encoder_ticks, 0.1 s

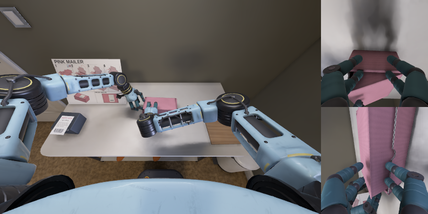R joints 70 7 -106 101 18 -91 -72, 468 45 108, 76 -4 -65, -65 3 -76, 43, tips 19 -30 131, 19 30 131, -19 30 131, -19 -29 131. L joints 89 35 -115 79 114 -52 -149, 527 130 82, -2 -35 -93, 100 -2 -1, 48, tips 18 32 131, 19 -32 131, -19 -32 131, -19 32 131. Torso joints 696. Base. Head 0 55. Camera 123 2 635, 57 0 -82, 0 -100 0
2841,2126,842,3201,2254,1012,1231,43,19,-30,131,19,30,131,-19,30,131,-19,-29,131,3060,2449,737,2945,3349,1452,357,48,18,32,131,19,-32,131,-19,-32,131,-19,32,131,696,0,0,2048,2048,2675

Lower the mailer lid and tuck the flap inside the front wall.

2825,2146,882,3190,2353,1053,1181,42,19,-29,131,19,29,132,-19,29,131,-19,-28,131,3057,2446,727,2950,3333,1467,369,48,18,32,131,19,-32,131,-19,-42,133,-19,32,131,696,0,0,2048,2046,2674
